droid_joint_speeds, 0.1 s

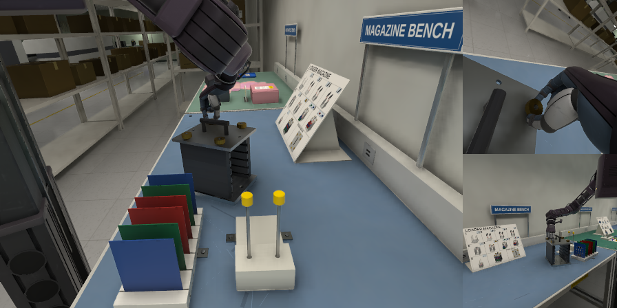R joints 40 30 -71 92 78 -59 -57, 380 2 181, 0 0 -100, -24 97 0, 12, tips 12 22 104, 13 56 105, 6 36 60, -8 33 54, -18 33 49. Torso joints 929. Base. Camera 78 -677 415, 43 80 -43, 87 -49 -6

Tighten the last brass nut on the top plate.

[-0.30, 0.14, 0.14, 0.42, -0.92, 0.33, 1.44, 1.00, 0.000, 0.000, 0.000, 0.006, -0.011, -0.003, 0.000, 0.000, -0.012, 0.000, 0.000, 0.000, 0.005, 0.000, -0.014, 0.000, 0.000, 0.000, 0.00]
